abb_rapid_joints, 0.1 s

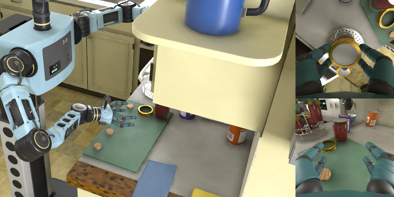R joints 49 35 -102 122 139 50 3, 397 80 78, 70 68 -21, 70 -72 -1, 88, tips 19 -52 131, 19 52 131, -19 53 131, -19 -52 131. L joints 93 69 -86 92 -89 97 -108, 485 397 177, -1 0 -100, -65 -76 0, 58, tips 19 38 131, 19 -37 131, -19 -36 131, -19 37 131. Torso joints 783. Base. Camera 905 -1123 1041, -28 78 -56, 93 37 7
T_ROB_R: MoveAbsJ [49.0,34.8,-102.3,121.9,139.2,50.0,2.7], vmax, fine, tool0;
T_ROB_R: g_MoveTo 88.2;
T_ROB_R: Set_thumb [18.8,-52.1,131.0];
T_ROB_R: Set_index [18.6,52.3,131.3];
T_ROB_R: Set_middle [-18.6,52.6,130.9];
T_ROB_R: Set_ring [-18.6,-52.1,131.3];
T_ROB_L: MoveAbsJ [92.8,69.5,-86.1,91.7,-88.9,96.6,-108.1], vmax, fine, tool0;
T_ROB_L: g_MoveTo 58.1;
T_ROB_L: Set_thumb [18.8,37.8,131.2];
T_ROB_L: Set_index [18.6,-36.5,130.7];
T_ROB_L: Set_middle [-18.6,-36.3,130.8];
T_ROB_L: Set_ring [-18.6,37.4,130.9];
Set_torso [782.9];
Set_base [0.0,0.0,0.0];

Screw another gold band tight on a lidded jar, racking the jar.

T_ROB_R: MoveAbsJ [48.9,34.7,-102.4,121.9,139.1,50.1,2.7], vmax, fine, tool0;
T_ROB_R: g_MoveTo 88.6;
T_ROB_R: Set_thumb [18.9,-52.7,131.0];
T_ROB_R: Set_index [18.6,52.9,131.2];
T_ROB_R: Set_middle [-18.6,52.9,130.9];
T_ROB_L: MoveAbsJ [92.4,69.8,-86.2,92.0,-89.2,96.1,-108.0], vmax, fine, tool0;
T_ROB_L: g_MoveTo 43.4;
T_ROB_L: Set_thumb [18.6,23.5,129.0];
T_ROB_L: Set_index [20.6,-11.9,125.3];
T_ROB_L: Set_middle [-16.6,-13.2,126.3];
T_ROB_L: Set_ring [-16.6,12.4,124.9];
Set_base [-0.2,0.1,0.0];
